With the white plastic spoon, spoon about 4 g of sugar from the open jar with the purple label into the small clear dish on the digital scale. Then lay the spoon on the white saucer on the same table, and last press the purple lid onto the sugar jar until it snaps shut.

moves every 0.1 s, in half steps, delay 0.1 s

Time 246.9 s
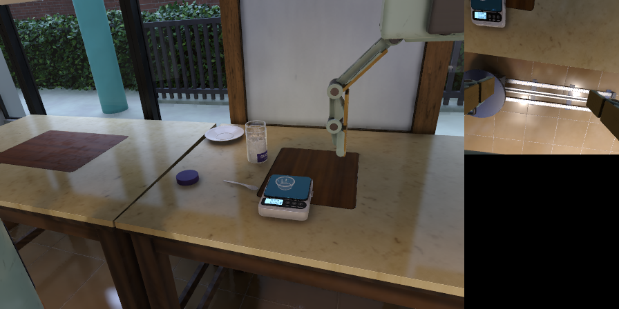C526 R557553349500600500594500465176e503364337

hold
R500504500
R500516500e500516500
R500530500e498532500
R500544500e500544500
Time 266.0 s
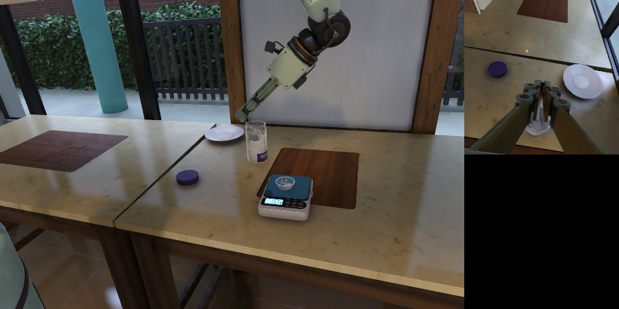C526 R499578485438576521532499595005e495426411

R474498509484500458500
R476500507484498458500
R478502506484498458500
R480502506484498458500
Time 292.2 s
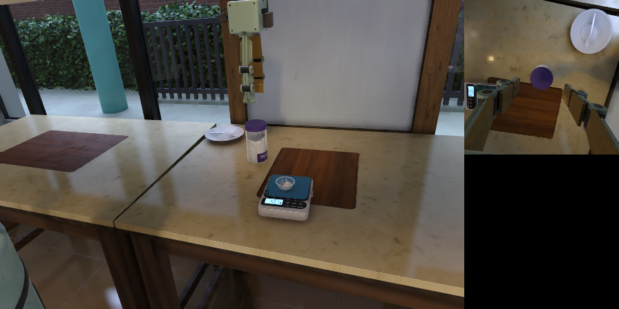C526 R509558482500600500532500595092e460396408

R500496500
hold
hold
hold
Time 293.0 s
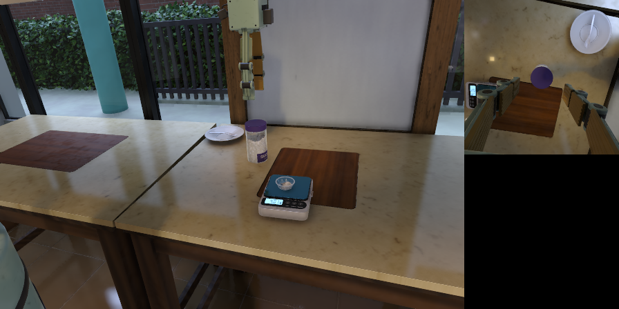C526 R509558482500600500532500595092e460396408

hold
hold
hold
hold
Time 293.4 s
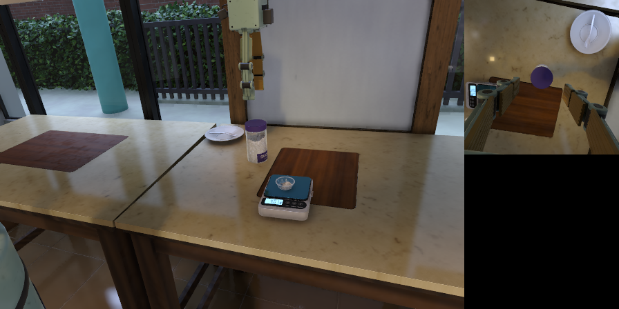C526 R509558482500600500532500595092e460396408

done
